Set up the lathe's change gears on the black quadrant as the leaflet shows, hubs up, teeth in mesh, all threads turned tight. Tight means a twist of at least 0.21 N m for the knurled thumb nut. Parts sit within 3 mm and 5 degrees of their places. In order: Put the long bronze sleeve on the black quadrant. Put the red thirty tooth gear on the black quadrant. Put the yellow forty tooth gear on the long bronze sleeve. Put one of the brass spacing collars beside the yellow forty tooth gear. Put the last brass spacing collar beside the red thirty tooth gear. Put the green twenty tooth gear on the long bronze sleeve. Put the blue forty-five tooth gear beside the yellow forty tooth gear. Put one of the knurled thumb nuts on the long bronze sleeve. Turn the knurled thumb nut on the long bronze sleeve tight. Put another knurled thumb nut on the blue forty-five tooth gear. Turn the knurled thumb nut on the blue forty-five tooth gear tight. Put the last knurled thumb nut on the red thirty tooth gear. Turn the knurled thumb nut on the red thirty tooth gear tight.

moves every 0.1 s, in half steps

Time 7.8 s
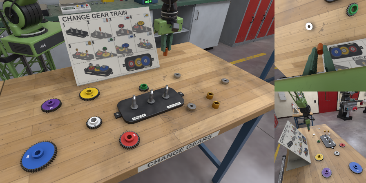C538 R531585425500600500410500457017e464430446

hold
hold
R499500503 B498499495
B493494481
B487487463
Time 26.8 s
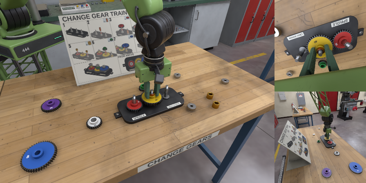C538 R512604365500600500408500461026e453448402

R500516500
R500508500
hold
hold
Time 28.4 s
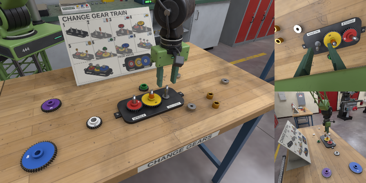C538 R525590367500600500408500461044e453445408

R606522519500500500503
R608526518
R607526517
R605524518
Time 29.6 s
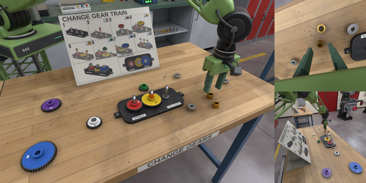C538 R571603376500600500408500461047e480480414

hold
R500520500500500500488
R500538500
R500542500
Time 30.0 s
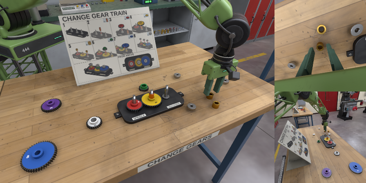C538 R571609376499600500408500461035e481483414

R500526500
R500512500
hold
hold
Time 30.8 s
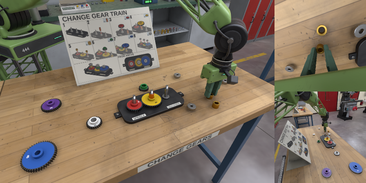C538 R571611376500600500408500461023e482485414

hold
hold
R500486500
R497470499
R488450500
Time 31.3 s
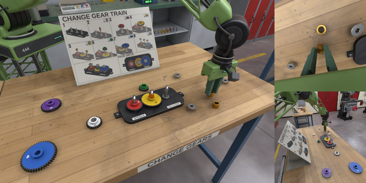C538 R571607376500600500408500461023e481483414

R476438499
R449442496
R423456493
R409468493
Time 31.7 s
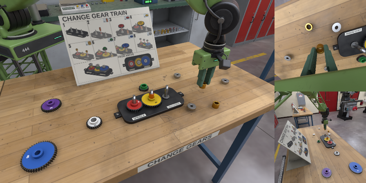C538 R561597375500600500408500461023e474469414

R406472492
R406476492
R407478494
R411482493
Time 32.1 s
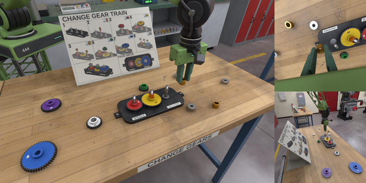C538 R541592373500600500408500461023e462453412

R419486494
R440496495
R463506497
R485508498
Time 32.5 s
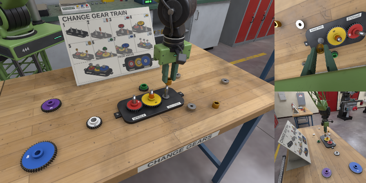C538 R527591372500600500408500461023e455446411

hold
R498498501
hold
R500500500
R502508499
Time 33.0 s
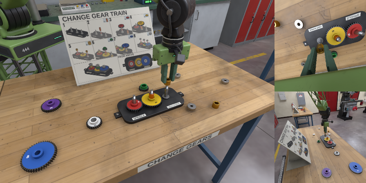C538 R526591372500600500408500461023e455446411

R500518500
R500524500
R500522500
R500520500
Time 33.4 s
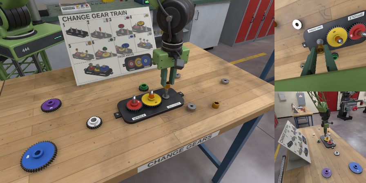C538 R526596372500600500408500461023e457448410

R500520500
R500524500
R500530500
R500530500
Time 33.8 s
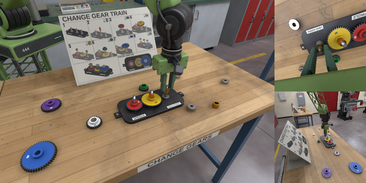C538 R526600372500600500408500461023e459451409

R500528500
R500524500
R500520500
R500510500
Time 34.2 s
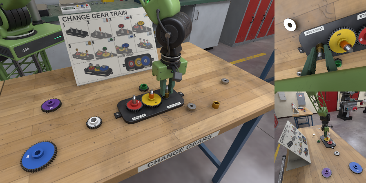C538 R526606372500600500408500461023e461455408

hold
hold
R500502500500500500510
hold
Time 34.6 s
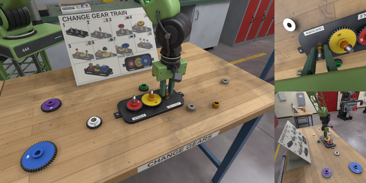C538 R526606372500600500408500461026e461455408

hold
hold
R500488500
R500468500
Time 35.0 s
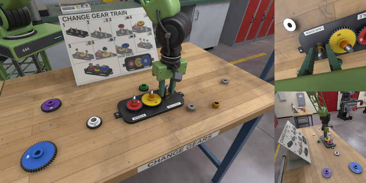C538 R527605372500600500408500461033e461454408

R502440499
R504416500
R527428495500500500506
R564464486
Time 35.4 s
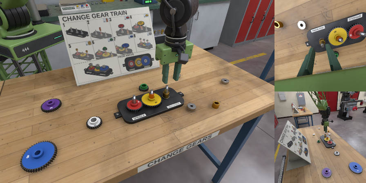C538 R530590371500600500408500461037e456447411

R592506478500500500513
R601526478
R601528478
R603534477
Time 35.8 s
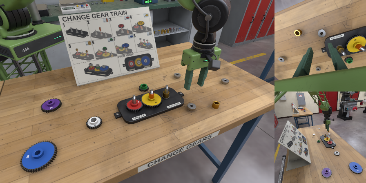C538 R552594367500600500408500461047e467461409

R600534479
R593536480
R577536483
R551534487
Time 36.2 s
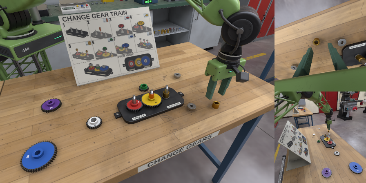C538 R569601363499600500408500461047e477482407

R526522493
R511510498
R503504501
hold
hold
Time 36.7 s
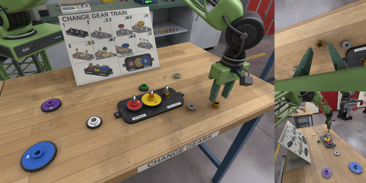C538 R572603362500600500408500461047e480487407

R500514500500500500491
R500528500500500500488
R502536499
R500532500
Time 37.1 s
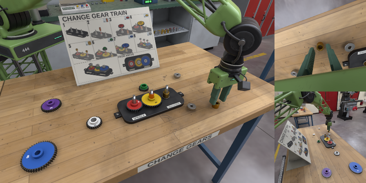C538 R572608362500600500408500461035e481490406

R500526500
R500520500
R500510500
hold
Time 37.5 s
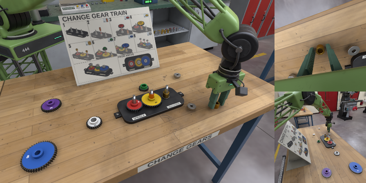C538 R572613362500600500408500461035e481492406

R500500500500500500465
hold
hold
hold
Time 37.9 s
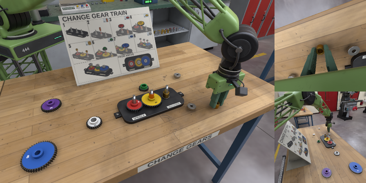C538 R572613362500600500408500461022e482492406

hold
hold
R500484500
R496466500
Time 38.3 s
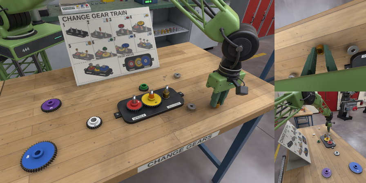C538 R572612362500600500408500461022e481491406

R476450499
R449448496
R421456494
R404470493
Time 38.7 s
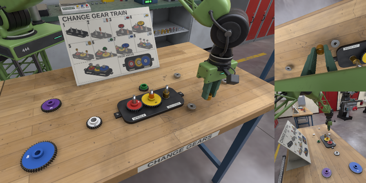C538 R562602362501600500408500461022e474477406

R398480495
R396480496
R395480494
R395480494
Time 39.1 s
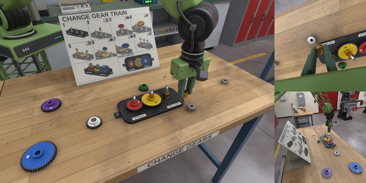C538 R537597360501600500408500461022e463460404

R395480494
R395480494
R396482496
R396482496
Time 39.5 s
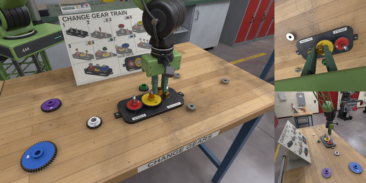C538 R518594359501600500408500461022e450446402

R401484495
R409490493
R431500495
R456508497
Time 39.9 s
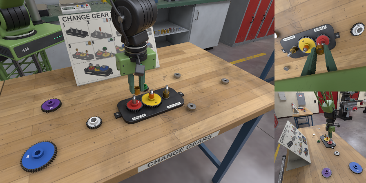C538 R498592358500600500408500462022e440437400

R480508498
hold
hold
hold
R501508502
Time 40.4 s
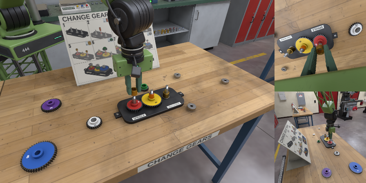C538 R496593358500600500408500461022e440437399

R501518502
R500524500
R500522500
R500520500
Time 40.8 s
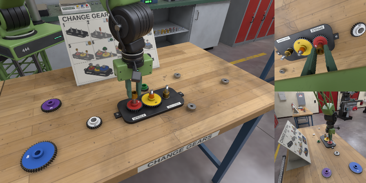C538 R496596358500600500408500461022e442440398

R500518500
R500518500
R500518500
R500516500
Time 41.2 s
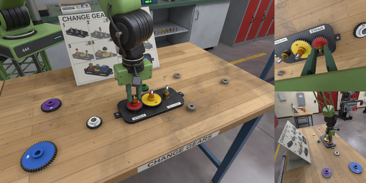C538 R496601358500600500408500461022e443442397

R500514500
hold
hold
hold
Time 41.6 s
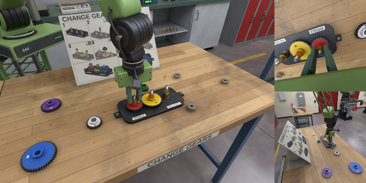C538 R496603358500600500408500461022e444443396

R500502500500500500510
hold
hold
hold
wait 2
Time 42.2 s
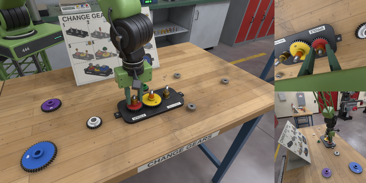C538 R496603358500600500408500461032e444444396

R500488500
R500470500
R501448506
R505432516
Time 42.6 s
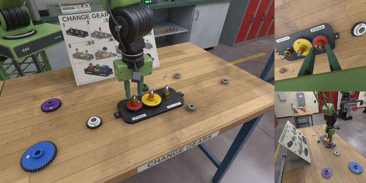C538 R496595359500600500408500461032e442440398

R510446539500500500513
R519488568
R525524586501500502515
R528536591
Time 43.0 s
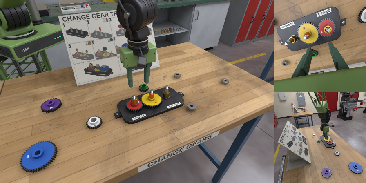C538 R500593371500600500408500461050e443435407

R526536588
R523538582
R518538564
R512530542
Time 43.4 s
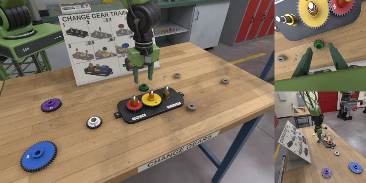C538 R505601389499600500408499461050e451439416

R506520522
R502510508
hold
R500500500
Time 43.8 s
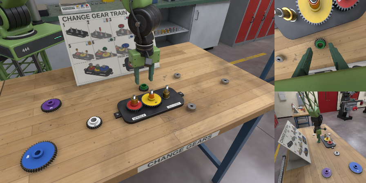C538 R505603391500600500408500461050e453440417

hold
hold
R499520498500500500488
R499538498
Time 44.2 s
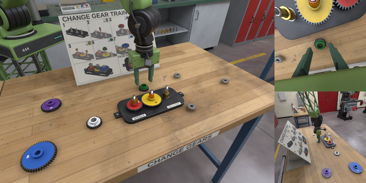C538 R505606391499600500408500461046e454441417

R500540500
R500526500
R500514500
hold
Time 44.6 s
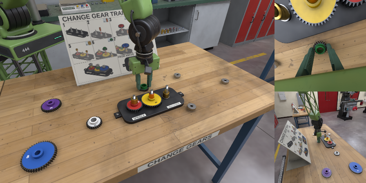C538 R505611391499600500408500461038e457445415

hold
R500498500499500498461
hold
hold
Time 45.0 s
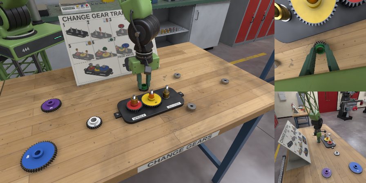C538 R505611391500600500408500461027e457445415

hold
hold
hold
R500484500
R500464500
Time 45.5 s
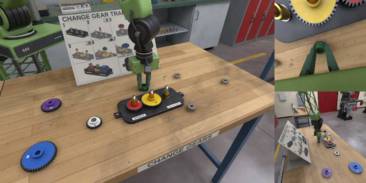C538 R505610391500600500408500461027e457445415

R501440490
R506426475
R512426448
R520438426
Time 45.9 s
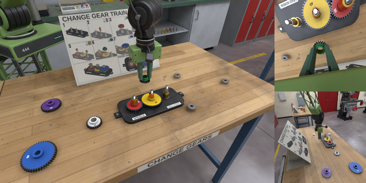C538 R507596385500600500408500461027e449437416

R524460410
R524478413
R516496431500500500500
R510506456
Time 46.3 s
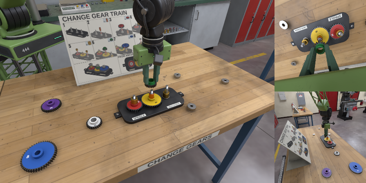C538 R511590369500600500408500461027e447439407

R506506480
hold
R500500500
hold
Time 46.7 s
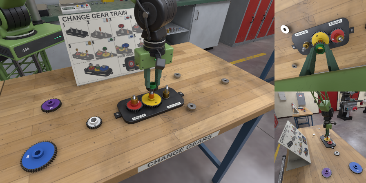C538 R512591365500600500408500461027e448441406

hold
R500508500
R498518501
R500524500
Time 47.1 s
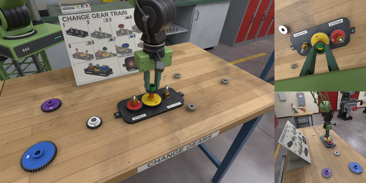C538 R512594365500600500408500461027e448442405

R500520500
R500518500
R500518500
R500520500
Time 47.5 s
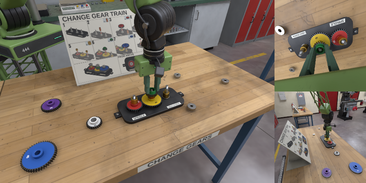C538 R512598365500600500408500461027e450444404

R500518500
R500516500
R500512500
R500508500
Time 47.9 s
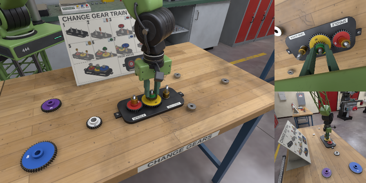C538 R512601365500600500408500461027e451447403

hold
hold
R498502501500500500510
hold
hold
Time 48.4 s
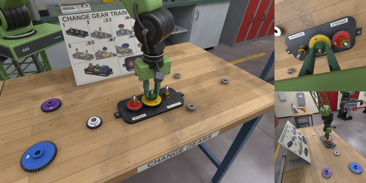C538 R512601365500600500408500461035e452447403

hold
R500488500
R500466500
R500450500
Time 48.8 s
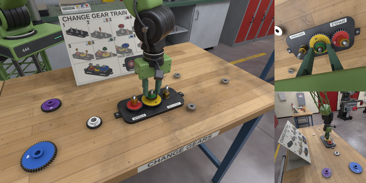C538 R512598365500600500408500461037e450445404

R500450500
R500466500
hold
R502496499
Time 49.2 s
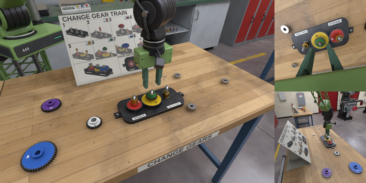C538 R512591365500600500408500461037e447440406

hold
hold
B498498496
B493491482
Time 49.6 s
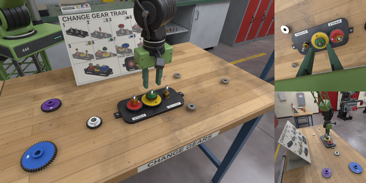C538 R511591365500600500408500462037e447440405

B487482464
B481473448
B478468440
B479466438
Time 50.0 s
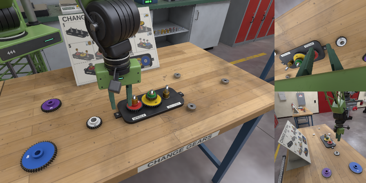C538 R482591334500600500403500475037e423440384

B483468443
R501502502 B488474454
B493483471
hold
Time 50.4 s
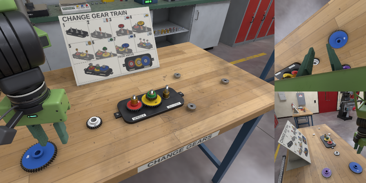C538 R448591306501600500401501488037e397440363

hold
hold
hold
hold
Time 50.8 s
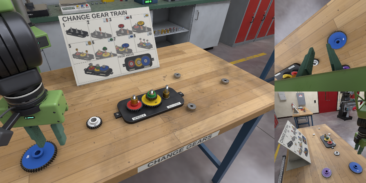C538 R449591307500600500401500488037e398440363

hold
R486508504500500500505
R469516507500500500514
R449526513
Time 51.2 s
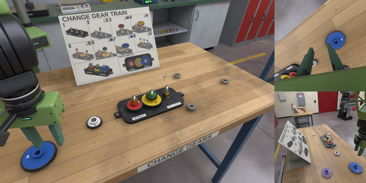C538 R445592307500600500401500488045e397440363

R438532517
R435536517
R441536515
R458532512
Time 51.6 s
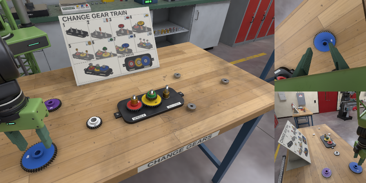C538 R432600311500600500401500488051e392439360

R475526506
R491516501
hold
hold
